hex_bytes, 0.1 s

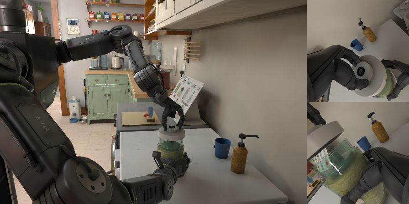R 78 397 677, -22 17 96, 97 0 22, 81, tips 13 -16 100, 18 93 102, 4 90 105, -10 89 102, -24 85 87. L 75 278 684, 0 100 0, -90 0 -43, 41, tips 14 -11 104, 20 -65 105, 5 -64 105, -9 -36 47, -18 -35 43. Base. Camera 1324, 1 26 96, 100 -2 0

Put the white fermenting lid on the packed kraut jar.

80180080580080080001C800800800800800800800800800800800800800800800800800800800800800ADA7F580B80C800800800800800800800800800800800800800800800
